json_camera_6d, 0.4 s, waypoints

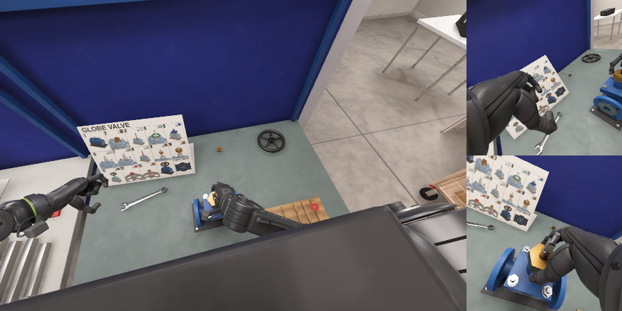R -65 158 621, -35 53 78, -8 -84 54, 58, tips 13 4 105, 20 75 106, 5 74 106, -8 33 54, -18 33 49. L -364 114 489, 39 41 83, -11 91 -40, 25, tips 13 -13 90, 13 -66 91, 6 -36 62, -8 -33 56, -18 -33 50. Base. Head -13 58. Camera 796, 0 -53 -85
{"right": {"position": [-0.065, 0.158, 0.621], "rotation": [-0.935, -0.128, -0.332, -0.075, -0.841, 0.536], "gripper": 0.058, "thumb": [0.013, 0.004, 0.105], "index": [0.020, 0.075, 0.106], "middle": [0.005, 0.074, 0.106], "ring": [-0.008, 0.033, 0.054], "little": [-0.018, 0.033, 0.049]}, "left": {"position": [-0.364, 0.114, 0.489], "rotation": [0.916, -0.064, -0.397, -0.110, 0.910, -0.399], "gripper": 0.025, "thumb": [0.013, -0.013, 0.090], "index": [0.013, -0.066, 0.091], "middle": [0.006, -0.036, 0.062], "ring": [-0.008, -0.033, 0.056], "little": [-0.018, -0.033, 0.050]}, "base": [0.000, 0.000, 0.000], "head": [-0.231, 1.014]}

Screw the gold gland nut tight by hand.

{"right": {"position": [-0.065, 0.158, 0.621], "rotation": [-0.474, 0.501, -0.725, -0.865, -0.421, 0.274], "gripper": 0.058, "thumb": [0.013, 0.004, 0.105], "index": [0.020, 0.075, 0.106], "middle": [0.005, 0.075, 0.106], "ring": [-0.009, 0.034, 0.056], "little": [-0.018, 0.033, 0.050]}, "left": {"position": [-0.364, 0.113, 0.489], "rotation": [0.917, -0.052, -0.396, -0.124, 0.906, -0.404], "gripper": 0.026, "thumb": [0.013, -0.013, 0.090], "index": [0.013, -0.067, 0.092], "middle": [0.006, -0.036, 0.063], "ring": [-0.008, -0.033, 0.055], "little": [-0.018, -0.033, 0.049]}, "base": [0.000, -0.001, 0.000], "head": [-0.230, 1.013]}
